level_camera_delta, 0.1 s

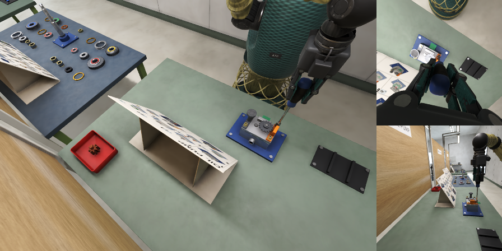R 282 402 343, 1 100 -1, 91 -1 -41, 27. Base. Camera 674, -7 85 52, 100 8 0

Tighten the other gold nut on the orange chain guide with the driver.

R500501500501552501473 B500500500
